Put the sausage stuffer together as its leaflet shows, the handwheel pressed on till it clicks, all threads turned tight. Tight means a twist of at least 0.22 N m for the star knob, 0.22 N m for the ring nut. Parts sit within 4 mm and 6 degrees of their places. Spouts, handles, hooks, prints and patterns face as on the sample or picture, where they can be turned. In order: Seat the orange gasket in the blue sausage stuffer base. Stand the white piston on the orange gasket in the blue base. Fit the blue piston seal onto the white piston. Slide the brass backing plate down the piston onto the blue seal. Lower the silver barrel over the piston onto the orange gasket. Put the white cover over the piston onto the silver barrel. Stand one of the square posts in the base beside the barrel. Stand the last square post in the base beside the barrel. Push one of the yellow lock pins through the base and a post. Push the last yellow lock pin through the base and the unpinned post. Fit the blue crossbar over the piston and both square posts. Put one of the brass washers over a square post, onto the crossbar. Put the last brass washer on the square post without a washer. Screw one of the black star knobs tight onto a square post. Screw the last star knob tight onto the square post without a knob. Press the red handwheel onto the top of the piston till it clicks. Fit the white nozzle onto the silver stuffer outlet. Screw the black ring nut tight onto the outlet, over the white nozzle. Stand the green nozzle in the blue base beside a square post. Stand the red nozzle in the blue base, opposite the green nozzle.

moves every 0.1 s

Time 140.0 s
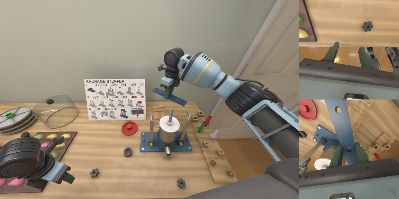C540 R527588362501600499565501576034e578551314 L417623274501600499598499480054e359539226 E488540

B476482441
R500499499 B478484445
B482487455
B489492472
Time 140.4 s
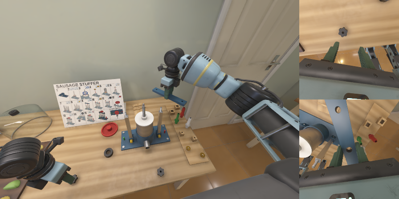C540 R526588362500600499565501576034e579552314 L416622274500600499598500480054e359539228 E488540

B496497490
hold
hold
hold
